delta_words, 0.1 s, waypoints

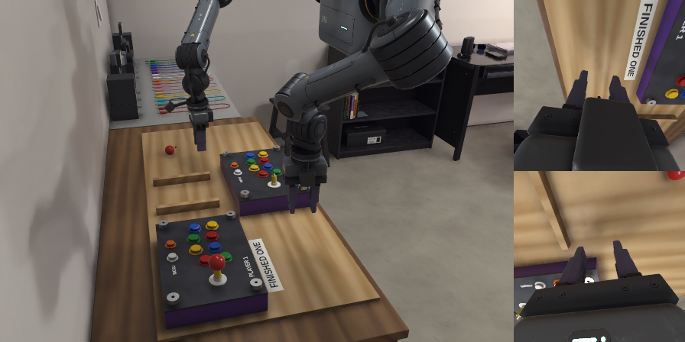R -189 620 1379, 0 100 0, -28 0 96, 47. L 106 578 924, -1 100 0, -100 -1 -9, 40. Base. Camera 720, 0 46 89, 100 0 0

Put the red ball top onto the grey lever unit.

R left 68 down 6 away 60 ccw 16 L right 1 tipaway 0 B500500500
